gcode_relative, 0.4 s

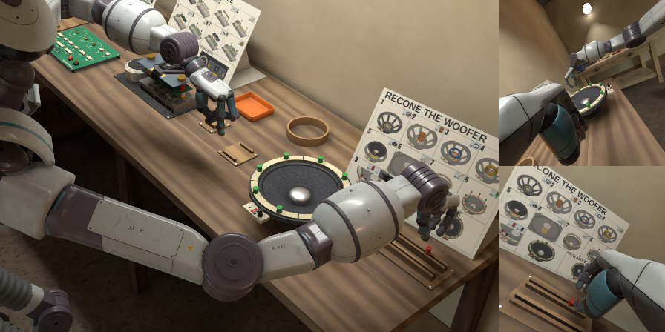R 1021 -314 106, 5 3 -100, 93 36 6, 18, tips 21 39 153, 33 77 155, 9 78 155. L 624 150 168, 11 -32 -94, -57 75 -33, 0, tips 29 -54 100, 26 -59 153, 8 -55 93. Base. Camera 215 -1285 1172, 26 75 -60, 95 -30 3

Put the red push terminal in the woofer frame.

T1 G91 G1 X0.2 Y0.7 Z-44.5 A0.0 B0.0 C0.0 S18.4
